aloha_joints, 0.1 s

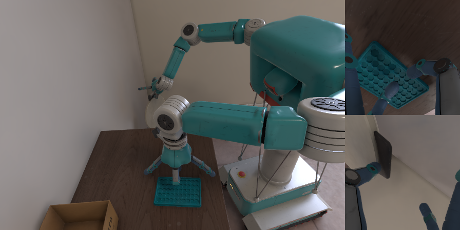R joints 81 62 -112 81 -135 77 -26, 542 -568 616, 21 -80 -56, -14 -59 80, 83, tips 0 -48 123, 96 0 108, 0 49 123, -96 0 108. L joints 101 48 -87 70 -80 84 -69, 603 225 777, 2 4 -100, -36 -93 -5, 20, tips 0 17 111, 92 0 112, 0 -16 111, -96 0 108. Torso joints 236. Camera 674 587 1278, -16 -78 -61, -96 26 -8
[1.757, 0.832, -1.510, 1.222, -1.398, 1.468, -1.198, 0.16, 0.000, 0.017, 0.111, 0.092, 0.000, 0.112, 0.000, -0.016, 0.111, -0.096, 0.000, 0.108, 1.412, 1.077, -1.952, 1.411, -2.364, 1.347, -0.451, 0.66, 0.000, -0.048, 0.123, 0.096, 0.000, 0.108, 0.000, 0.049, 0.123, -0.096, 0.000, 0.108, 0.236]

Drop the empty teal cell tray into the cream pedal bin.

[1.749, 0.829, -1.512, 1.231, -1.404, 1.459, -1.188, 0.16, 0.000, 0.017, 0.111, 0.096, 0.000, 0.108, 0.000, -0.017, 0.111, -0.096, 0.000, 0.108, 1.413, 1.077, -1.952, 1.410, -2.363, 1.347, -0.452, 0.66, 0.000, -0.048, 0.123, 0.096, 0.000, 0.109, 0.000, 0.049, 0.123, -0.096, 0.000, 0.109, 0.236]
